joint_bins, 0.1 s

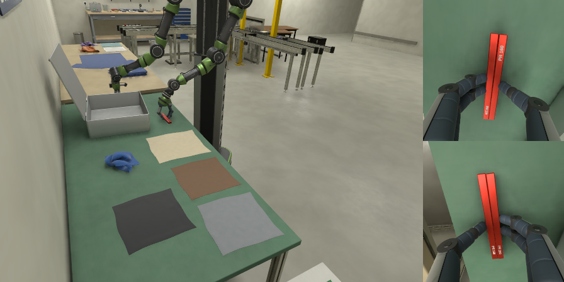R joints 64 15 53 -44 -63 -86, 222 -659 17, 1 0 -100, 75 66 0, 21, tips 0 -20 146, 12 18 147, -12 19 147. L joints -54 18 48 -13 -27 -161, 398 -192 16, 0 0 -100, 71 -70 0, 18, tips 0 17 145, 12 -18 146, -12 -19 146. Torso joints 816. Base. Camera 1940 466 817, -84 -18 -51, -23 97 4

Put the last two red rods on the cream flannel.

128 128 128 128 128 128 8 128 133 125 128 124 126 128 123 126 128 128 128 128 128 128 7 128 128 128 128 128 128 128 128 128 128 128 128 128
